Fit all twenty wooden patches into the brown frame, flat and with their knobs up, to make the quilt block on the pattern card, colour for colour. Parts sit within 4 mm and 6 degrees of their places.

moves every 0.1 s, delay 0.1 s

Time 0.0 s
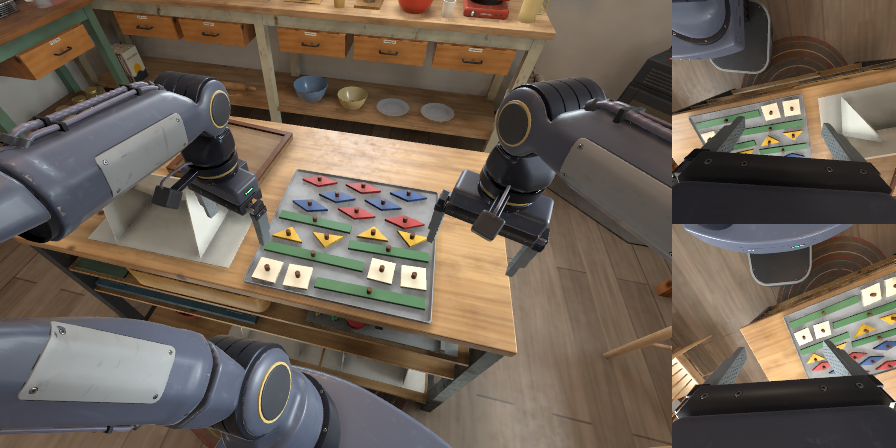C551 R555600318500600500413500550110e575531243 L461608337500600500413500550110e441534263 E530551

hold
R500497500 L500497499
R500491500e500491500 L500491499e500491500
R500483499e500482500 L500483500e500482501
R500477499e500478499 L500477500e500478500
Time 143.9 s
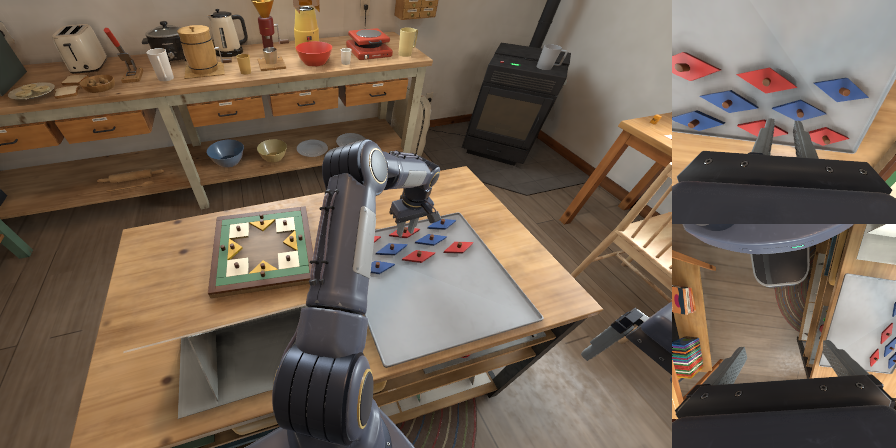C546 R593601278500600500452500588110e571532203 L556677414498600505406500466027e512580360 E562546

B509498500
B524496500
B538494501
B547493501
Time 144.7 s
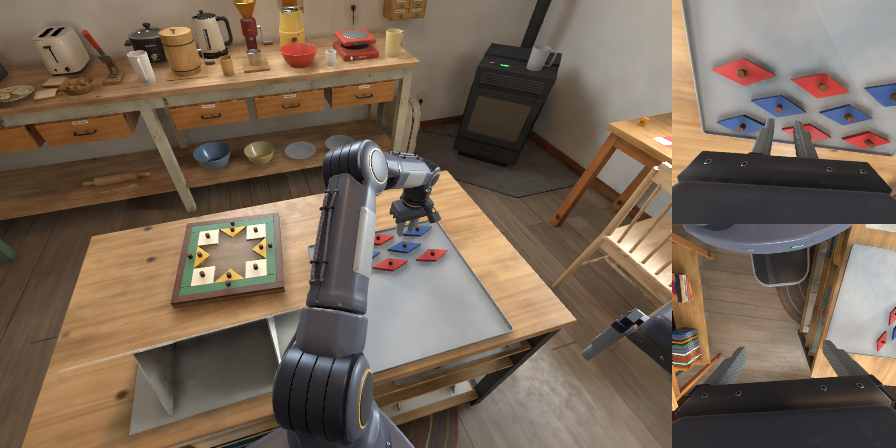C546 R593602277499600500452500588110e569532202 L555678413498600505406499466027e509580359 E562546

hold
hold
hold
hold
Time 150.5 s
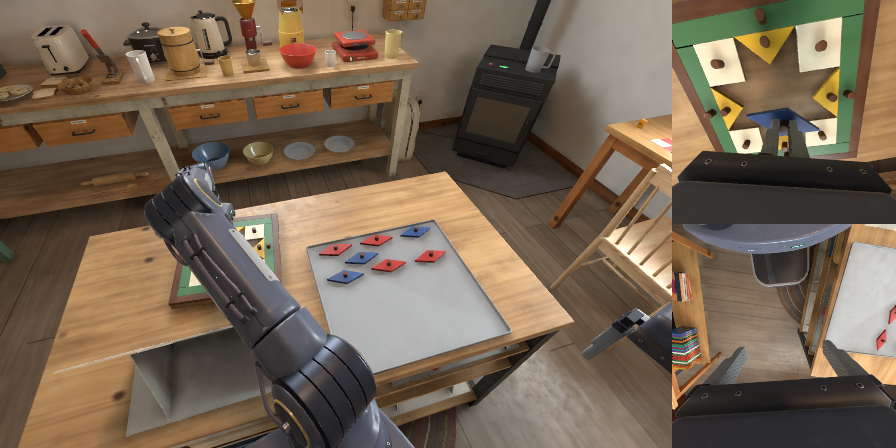C546 R594601278500600500452500588110e572532203 L414679408501600505400501507012e443589340 E562546

L485508499
L493505500500501500500
hold
hold
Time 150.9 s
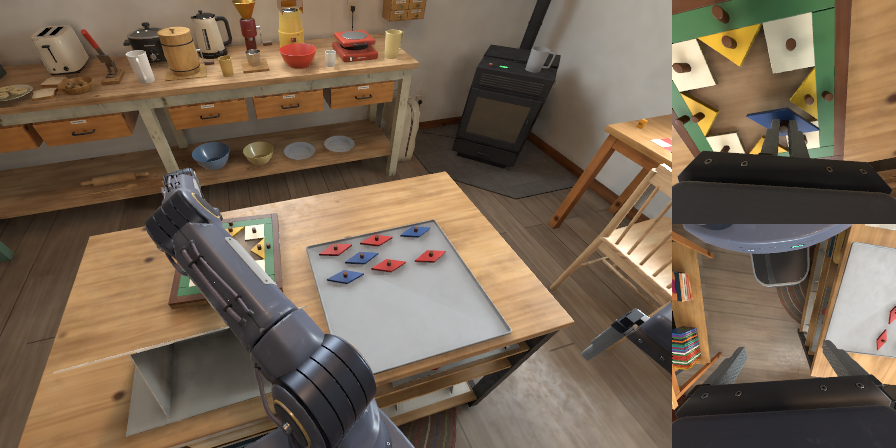C546 R594601278500600500452500588110e572532203 L408682408501600506400500509012e441594340 E562546

L501499499
hold
L500502498
L499507497
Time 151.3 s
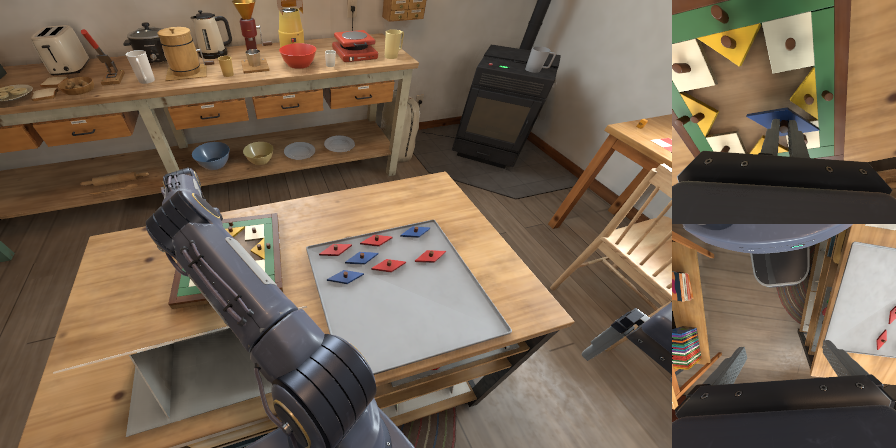C546 R594601278500600500452500588110e572532203 L408682408501600506400500509012e441593340 E562546

L499509496
L499508498
L500506499
L500506499
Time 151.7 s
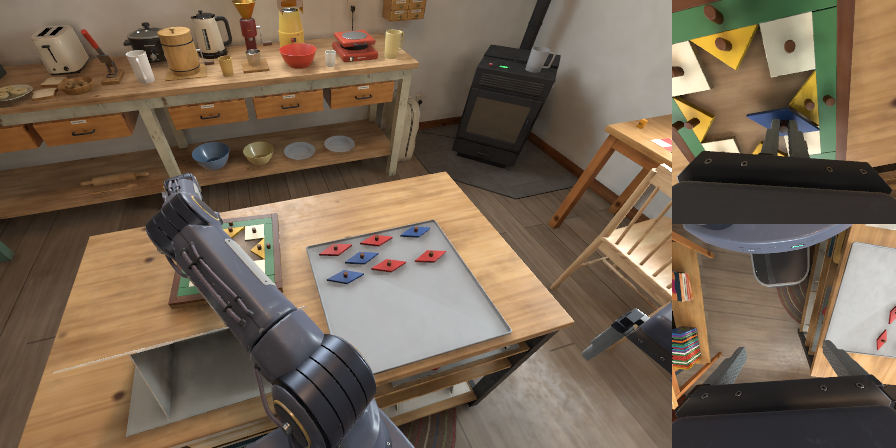C546 R594601278500600500452500588110e572532203 L408686407501600506400500509012e441595340 E562546

L499505499
L498505500
L498504500
L499503499
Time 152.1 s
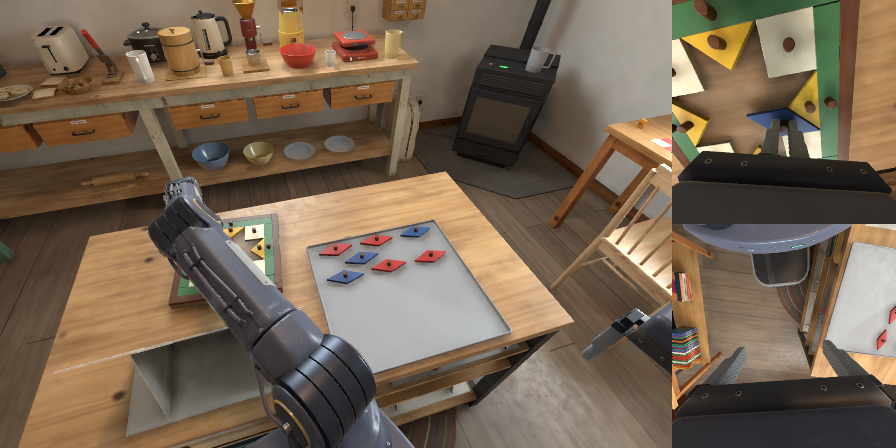C546 R594601278500600500452500588110e572532203 L407688407501600506400500509012e441598341 E562546

L499502499
hold
hold
hold
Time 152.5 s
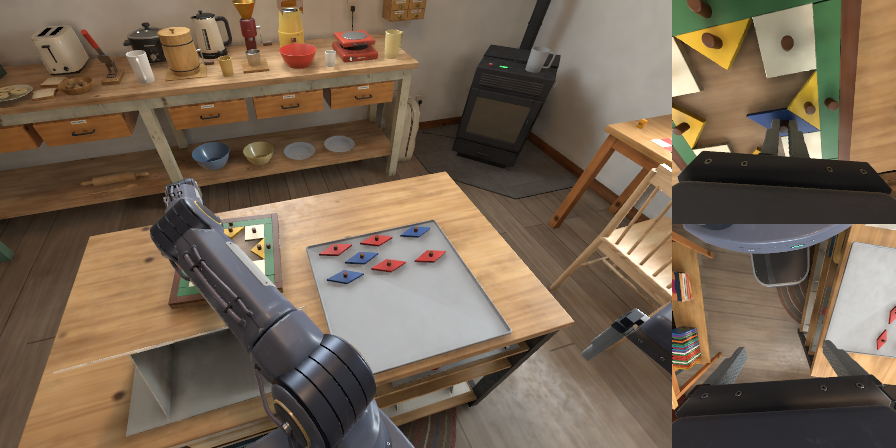C546 R594601278500600500452500588110e572532203 L407689407501600506400500509012e441598341 E562546

hold
L500500499500500500515
hold
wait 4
L500494499
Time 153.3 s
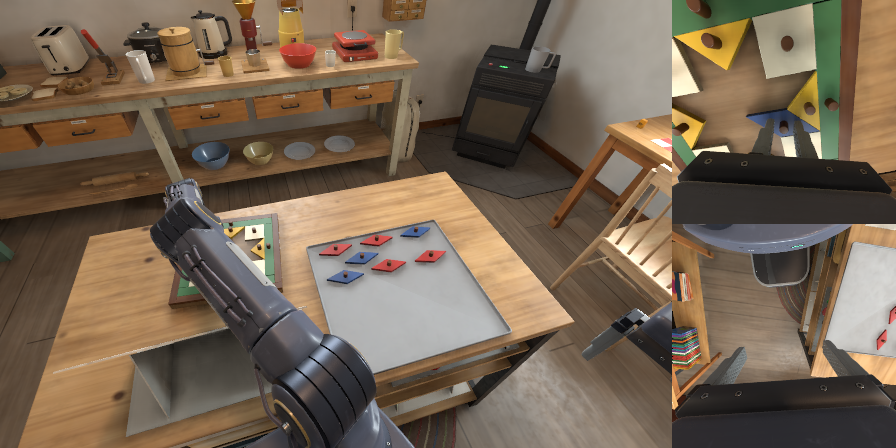C546 R594601278500600500452500588110e572532203 L407689407501600506400500509027e441598341 E562546

L500486499
L507479500500498500500
L518476502500494500500
L531479503501492500500
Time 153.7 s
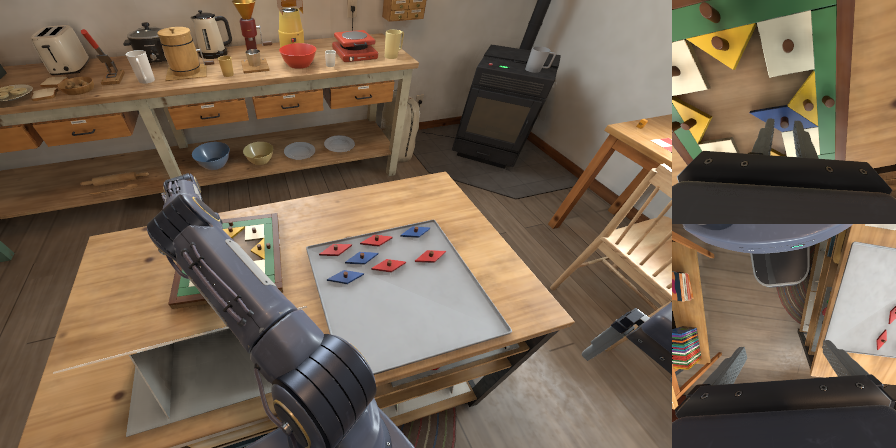C546 R594601278500600500452500588110e572532203 L409683407500600505400500507027e442591340 E562546

L543486504501490500500
L550492505501489500500e517473502
L552496505501489500500
L551498504501490500500
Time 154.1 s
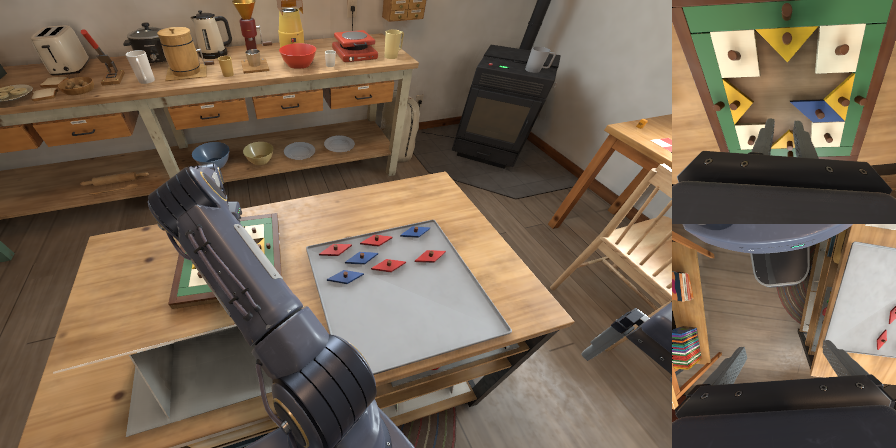C546 R594601278500600500452500588110e572532203 L428678410499600507400500491027e450578341 E562546

L552498505501490500500
L553499505501489500500
L552499505501489500500
L552499505501489500500
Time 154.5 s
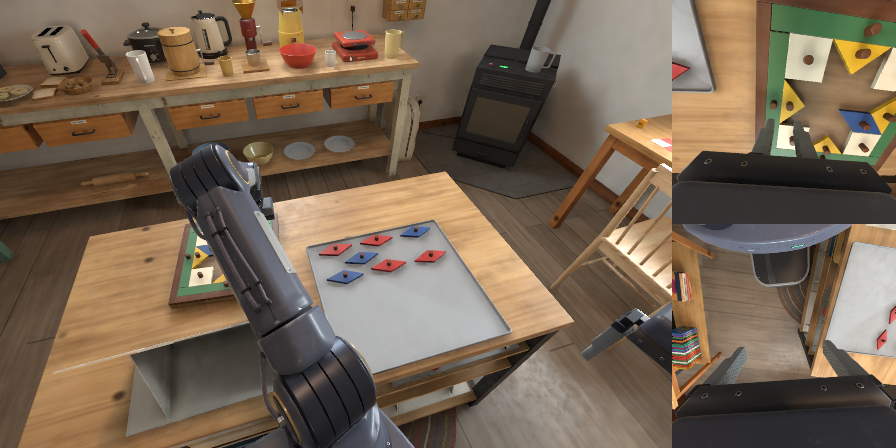C546 R594601278500600500452500588110e572532203 L451678412497600508403500475027e461572345 E562546

L552499505501489500500e524493509
L552499505501489500500e524495509
L552499505502489500500e527496509
L553499505502489500500e529498510
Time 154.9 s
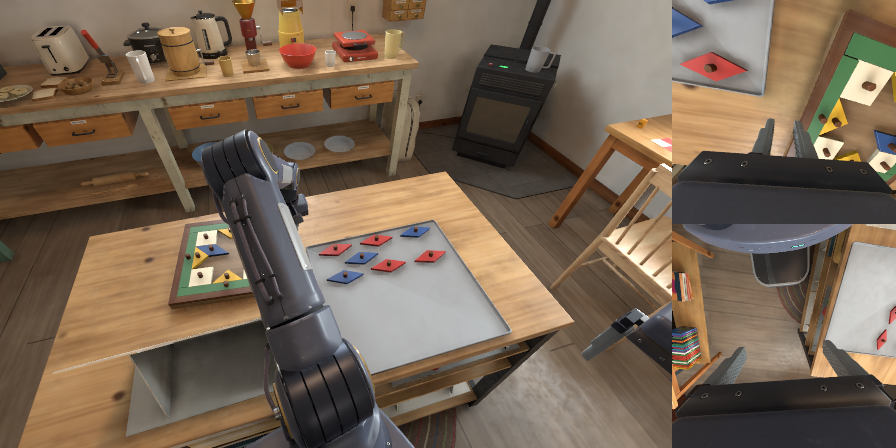C546 R594602278500600500452500588110e572533203 L474678415496599510409500459027e473569350 E562546

L550500504501489500500
L551499504501489501500
L551499504501489501500
L551499505501489500500
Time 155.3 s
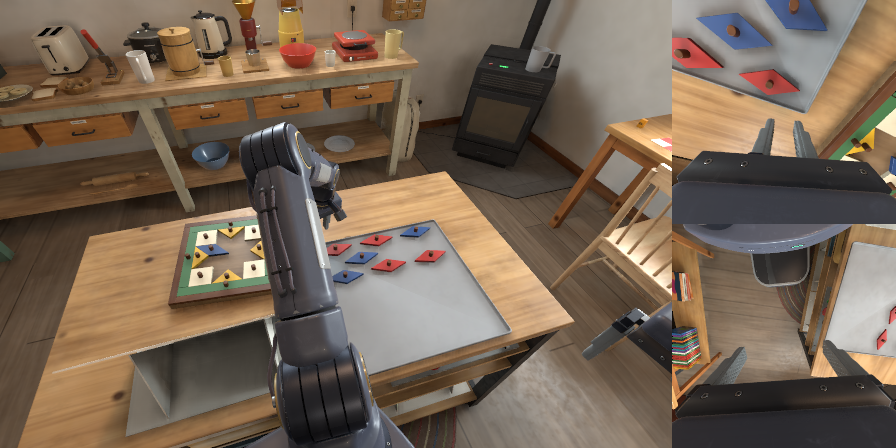C546 R594601278500600500452500588110e571532203 L497677417493599510417500444027e486569354 E562546

L552500505501489500500
L550501505501490501500e530511509
L550503505501490501500
L548507504501490500500
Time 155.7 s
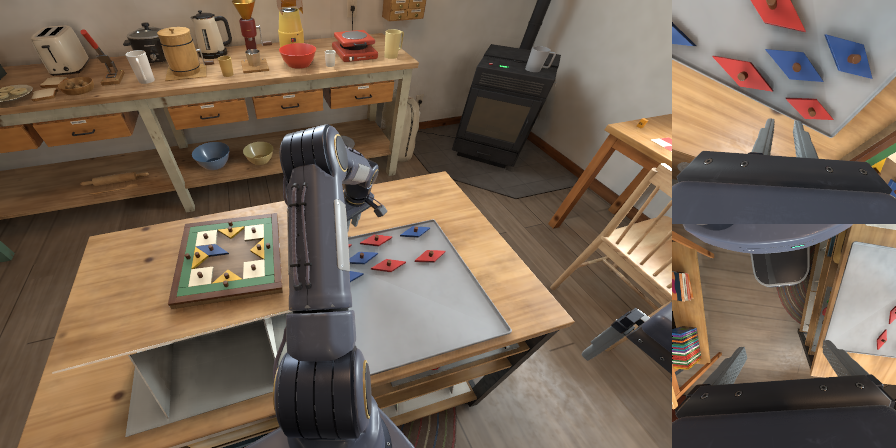C546 R594601278500600500452500588110e571532203 L519678420490599510427500432027e500574358 E562546

L541511503501491500500
L528515502501493501500
L516517501501495500500
L506513500501497500500
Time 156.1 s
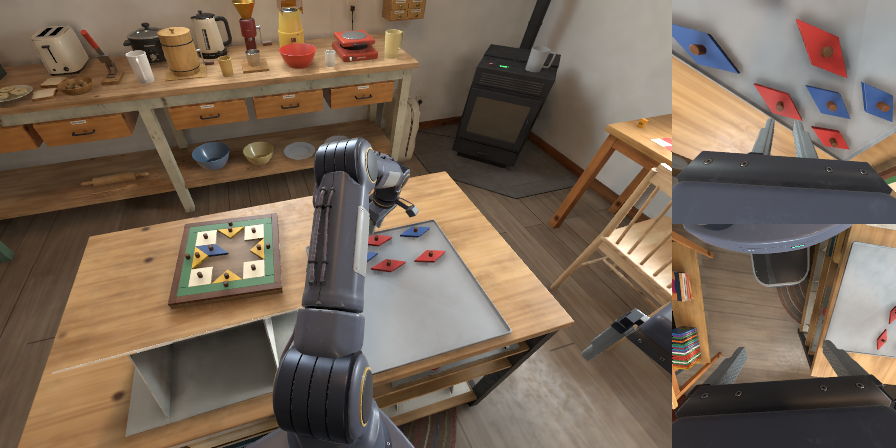C546 R594601278500600500452500588110e571532203 L535684421488599510436500423027e510581361 E562546

L501506499
hold
L499500499500500500500
hold
